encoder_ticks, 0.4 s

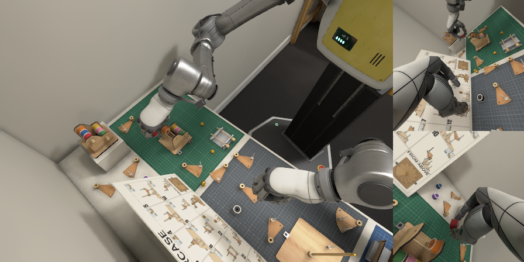R joints 41 37 -42 104 19 -80 32, 719 -205 121, 17 -26 -95, 95 30 8, 9, tips 15 32 134, 17 67 136, 7 47 74, -11 45 66. L joints 37 56 -41 134 46 -67 18, 569 159 173, 24 3 -97, -59 80 -12, 24, tips 14 -23 134, 16 -79 135, 7 -47 80, -11 -44 72. Torso joints 748. Base. Camera 773 181 737, -24 -43 -87, -84 55 -4
2519,2468,1571,3234,2266,1137,2414,9,15,32,134,17,67,136,7,47,74,-11,45,66,2464,2688,1581,3578,2568,1286,2248,24,14,-23,134,16,-79,135,7,-47,80,-11,-44,72,748,0,0,2048

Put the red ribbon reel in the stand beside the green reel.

2464,2498,1675,3287,2421,1209,2429,0,15,37,133,17,62,135,7,47,74,-11,45,66,2464,2687,1581,3577,2567,1287,2248,24,14,-23,134,16,-78,135,6,-47,80,-11,-44,72,748,0,0,2048
